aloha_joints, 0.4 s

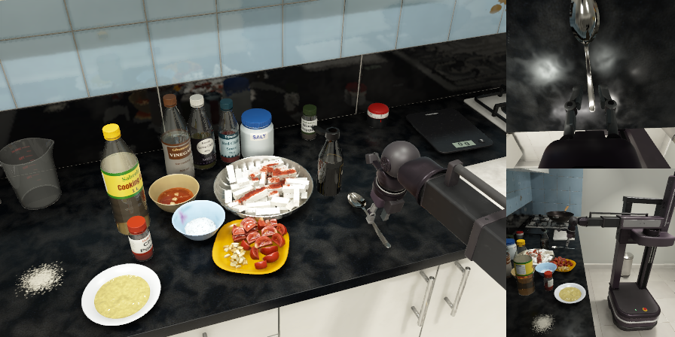R joints 83 120 104 -2 -76 8, 140 -745 39, 0 -24 -97, -100 1 0, 24. Torso joints 639. Camera 616 -25 783, -21 -78 -59, -96 28 -3
[1.442, 0.120, 0.104, -0.033, -1.329, 0.139, 0.34, 0.639]

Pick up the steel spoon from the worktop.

[1.442, 0.121, 0.104, -0.033, -1.329, 0.139, 0.34, 0.634]
